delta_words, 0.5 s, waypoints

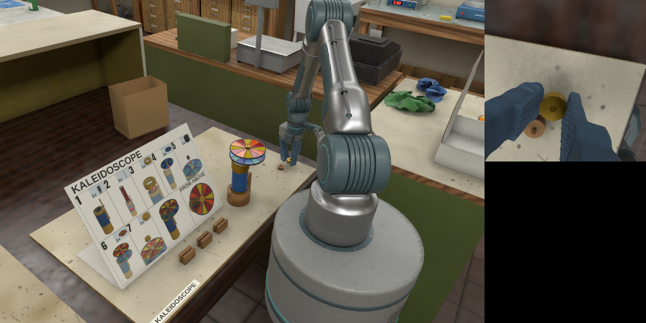R 233 807 1188, 4 100 -3, 74 -5 -67, 23. Camera 849, 3 57 82, 100 -5 0

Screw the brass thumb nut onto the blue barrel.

R left 40 up 133 near 38 tipaway 12 ccw 18 tipleft 2 close 4
